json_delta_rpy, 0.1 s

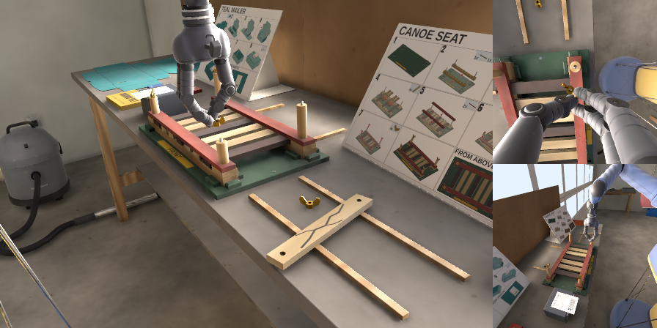R 590 -182 962, -1 0 -100, -99 14 1, 0, tips 0 -5 175, 15 7 178, -15 5 176. Base. Camera 256 -957 1244, 42 80 -43, 86 -50 -8

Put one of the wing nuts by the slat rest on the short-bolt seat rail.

{"arm": {"position": {"x": -1.6, "y": -4.7, "z": -0.1}, "rotation": {"roll": -0.4, "pitch": 0.1, "yaw": -0.2}}}
